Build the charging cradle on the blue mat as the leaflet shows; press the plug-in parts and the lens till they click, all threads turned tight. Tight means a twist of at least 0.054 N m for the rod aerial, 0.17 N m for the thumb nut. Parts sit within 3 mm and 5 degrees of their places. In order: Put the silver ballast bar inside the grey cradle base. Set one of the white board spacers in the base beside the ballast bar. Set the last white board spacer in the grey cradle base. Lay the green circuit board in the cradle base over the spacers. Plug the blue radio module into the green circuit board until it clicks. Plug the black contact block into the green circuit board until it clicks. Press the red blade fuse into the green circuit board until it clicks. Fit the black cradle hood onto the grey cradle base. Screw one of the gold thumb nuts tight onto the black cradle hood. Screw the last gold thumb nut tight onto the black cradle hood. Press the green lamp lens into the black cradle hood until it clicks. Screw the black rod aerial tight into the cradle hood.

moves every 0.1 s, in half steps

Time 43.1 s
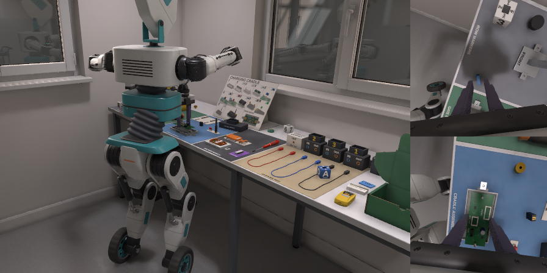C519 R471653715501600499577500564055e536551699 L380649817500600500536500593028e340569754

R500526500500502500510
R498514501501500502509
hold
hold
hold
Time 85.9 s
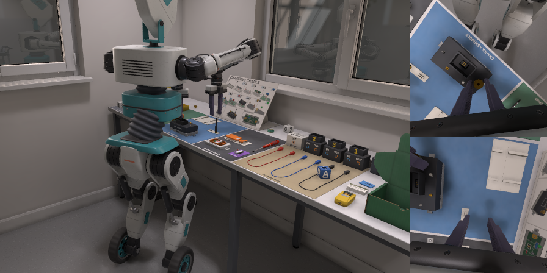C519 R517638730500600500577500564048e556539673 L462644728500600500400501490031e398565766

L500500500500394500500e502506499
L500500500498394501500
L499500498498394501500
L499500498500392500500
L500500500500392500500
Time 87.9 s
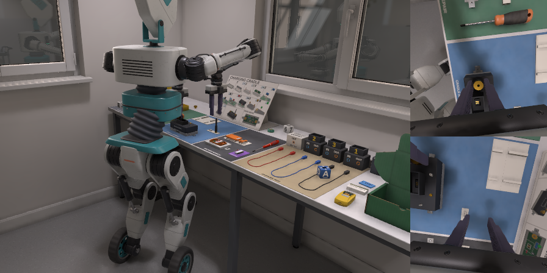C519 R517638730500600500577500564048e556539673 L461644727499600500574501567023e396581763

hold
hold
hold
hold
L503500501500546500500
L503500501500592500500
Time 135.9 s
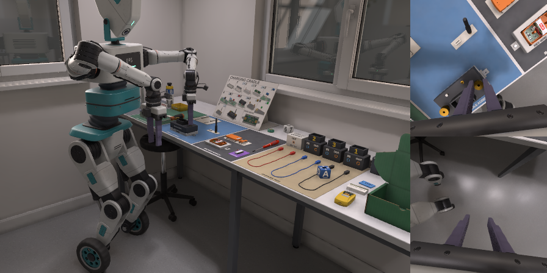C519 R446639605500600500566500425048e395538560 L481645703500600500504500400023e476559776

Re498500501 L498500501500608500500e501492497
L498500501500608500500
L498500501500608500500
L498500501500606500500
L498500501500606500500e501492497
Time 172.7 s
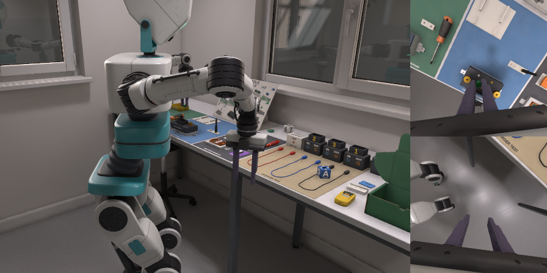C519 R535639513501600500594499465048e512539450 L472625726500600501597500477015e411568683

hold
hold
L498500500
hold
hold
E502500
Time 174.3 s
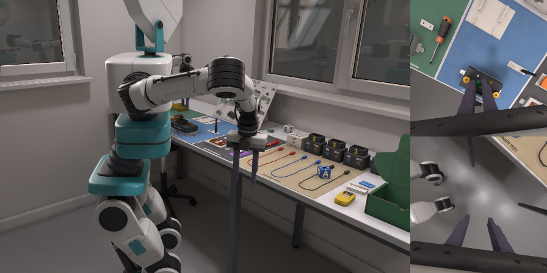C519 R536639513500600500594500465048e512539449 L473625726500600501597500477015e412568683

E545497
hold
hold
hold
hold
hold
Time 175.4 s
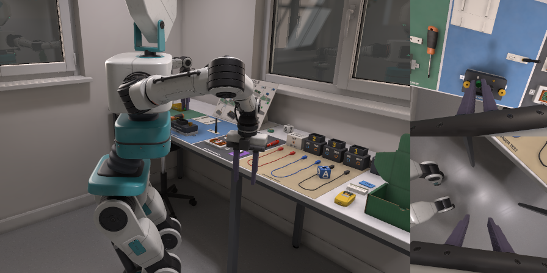C519 R536639513500600500594500465048e512539449 L473631726500600500584500446015e411567683

L499538503499564498500e500504500
L501532502499550498500e503508501
L501522502500530500500
L500514500
hold
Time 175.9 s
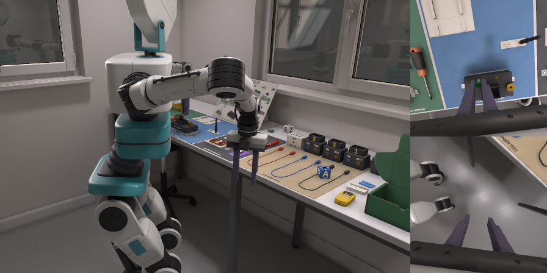C519 R536639513500600500594500465048e512539449 L473638726500600500563500423015e412568683

hold
hold
L497518497
L492534497
L495532498
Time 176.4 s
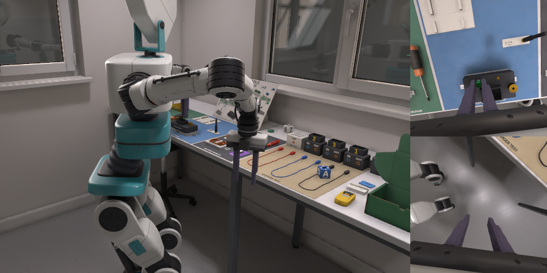C519 R536639513500600500594500465048e512539449 L472642726500600500564500423015e411568683

L497524499
L500518500
L500514500
hold
L500502500
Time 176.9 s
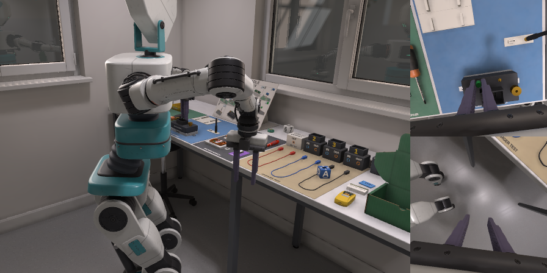C519 R536639513500600500594500465048e512539449 L472646726500600500564500423015e411568683

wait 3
L499506498
L499512498
L498516496
L497522497
hold
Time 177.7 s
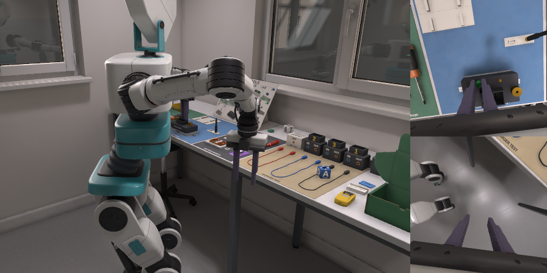C519 R536639513500600500594500465048e512539449 L472647726501600501564500423015e411568683

hold
hold
L497510499
L498502501498500501510
L500500500498500501508
hold
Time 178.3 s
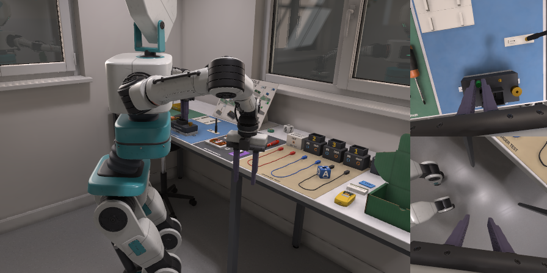C519 R536639513500600500594500465048e512539449 L472647726500600500564500423015e411568683

hold
hold
L500500500
L500494500
L500470500500498500500e494504496
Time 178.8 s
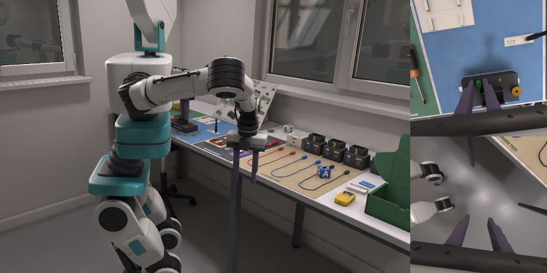C519 R536639513500600500594500465048e512539449 L472645726500600500564500423023e411568683

L505442498500494500507e500502500
L532424488500478500500e517494508
L563422479500464500500e541488519
L590442471500460500500e562482525
L606464463500462500500e578480527
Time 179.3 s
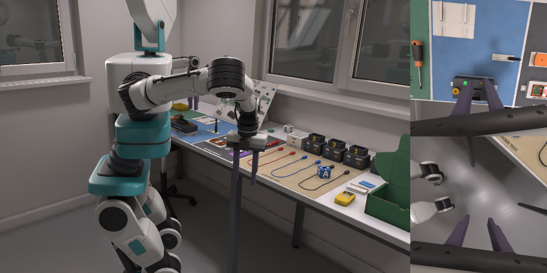C519 R536639513500600500594500465048e512539449 L488627721501600500582500443030e418566686

L614474460498462501500
L614478460498462501500
L610494462500460500500
L599514467502458499500
L561538479499468498500
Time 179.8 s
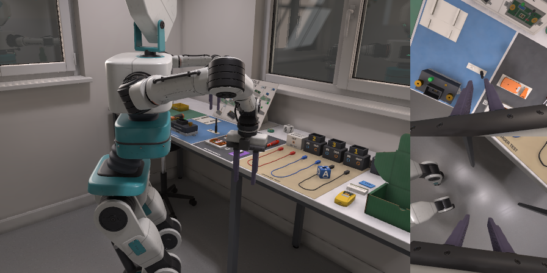C519 R536639513500600500594500465048e512539449 L517626710499600500597501476030e443559690

L521552493499482498500
L502536499499492498500
hold
hold
hold
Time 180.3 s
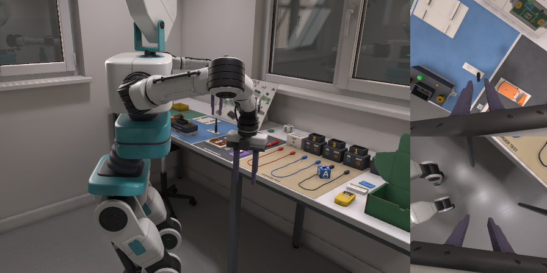C519 R536639513500600500594500465048e512539449 L518633710500600500598500482030e446559690

L498510501502482499500
L500522500502466499500
L500544500500474500500
L500560500
L500568500500498500500
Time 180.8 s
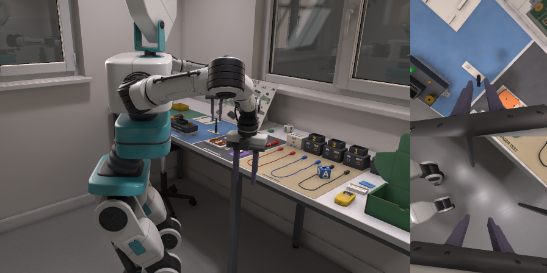C519 R536639513500600500594500465048e512539449 L518643710500600500600500499030e447560690

L500566500
L500550500
L500532500500500500470
L500514500
hold
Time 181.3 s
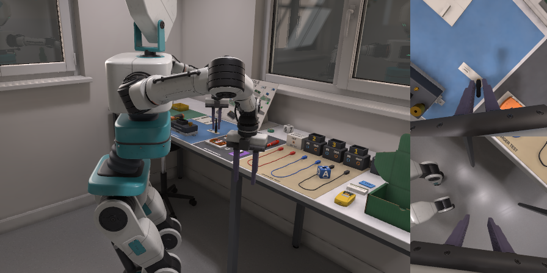C519 R536639513500600500594500465048e512539449 L518653710500600500600500500013e450561690

hold
hold
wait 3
L500472500500496500500
L500442500500486500500
L492418501500460500500
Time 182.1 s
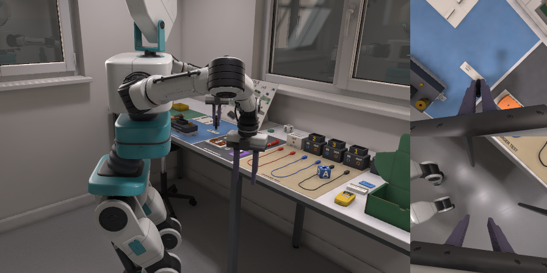C519 R536639513500600500594500465048e512539449 L518647710500600500600500505012e448560690

L479408503500434500500
L448422506498420501500
Re501500502 L415446512499418503500e421514496
L396462513498420501500
L391472511498420501500
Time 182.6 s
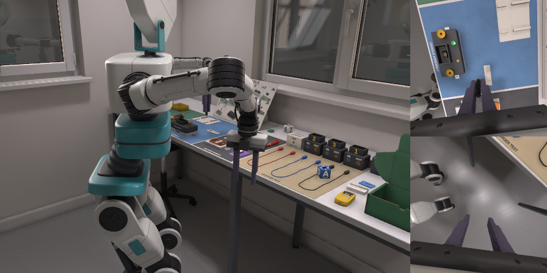C519 R536639513500600500594500465048e512539450 L501628712501600500572499569012e429563689

L394484512499420503500
L408500510499420503500e433522477
L438524508501432502500e455516483
L471542504501448502500e478510490
L490534502501472502500
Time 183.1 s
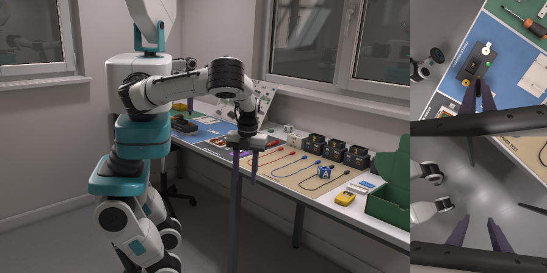C519 R536639513500600500594500465048e512539449 L480631715499600500513500599012e413568684

L498518501500490500500
L500508500
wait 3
L500500500
hold
L502500499
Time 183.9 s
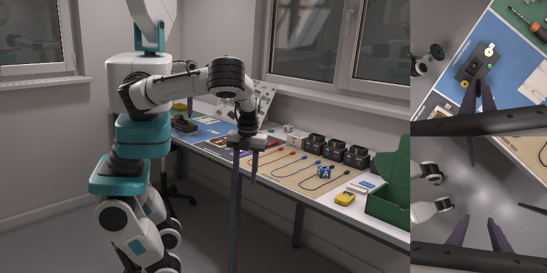C519 R536639513500600500594500465048e512538450 L480633715499600500509500600012e412568683

hold
hold
hold
L504516500
L508530499
L508528499
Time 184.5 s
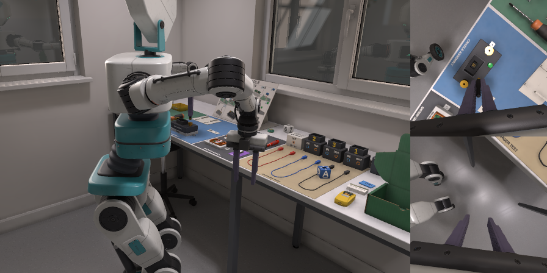C519 R536639513500600500594500465048e512538450 L481637715499600500509500600012e413567684

L503520501
L500514500
L500510500
L500506500
hold
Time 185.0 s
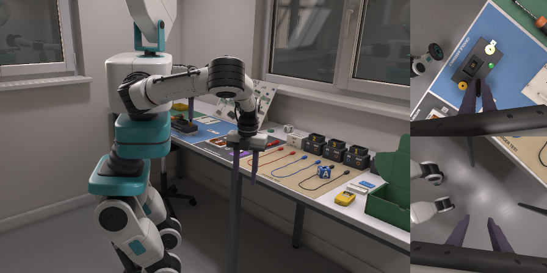C519 R536639513500600500594500465048e512538450 L481640715499600500509500600012e414567684

hold
L502502499499544498500
L502502499499590498500e495500498
L502502499499604498500
L502502499499604498500e497500499
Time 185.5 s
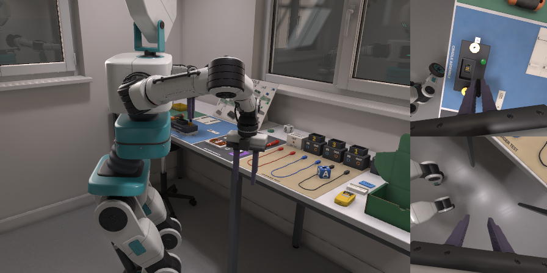C519 R536639513500600500594500465048e512539449 L481640715499600500558500582012e414567684

L502502499499604498500
L502502499499606498500e500500500
L502502499499606498500
L502502499497606499500e503502501
L503502501497606499500
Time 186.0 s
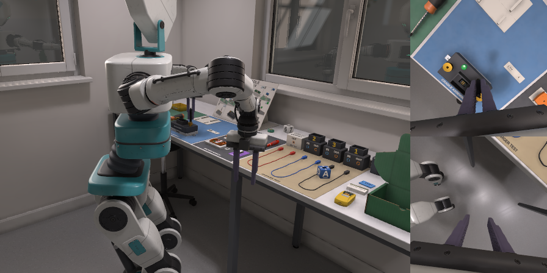C519 R536639513500600500594500465048e512539449 L481640715500600501600500496012e413566684

L503502501499604498500
L503500501500604500500e503498501
L504500500500606500500
L504500500500606500500
L504500500500604500500e503500501
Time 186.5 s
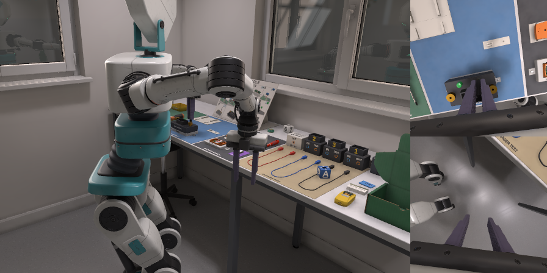C519 R536639513500600500594500465048e512538450 L481640715500600500551500414012e413565684

L504500500500604500500
L504500498500606500500
L504500498500606500500e503500501
L504500498500606500500
L504500498500606500500
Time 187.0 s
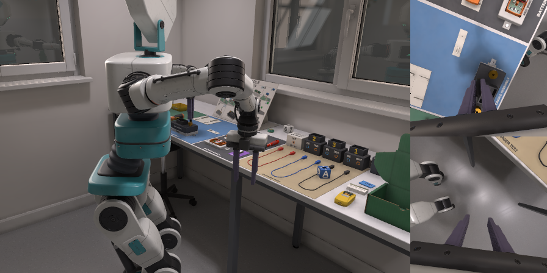C519 R536639513500600500594500465048e512538450 L481641715500600500455500410012e413565684

L504500498500606500500e503500501
L504500498500606500500
L504500498500604500500
L504500498500604500500e503500501
L504500498500606500500
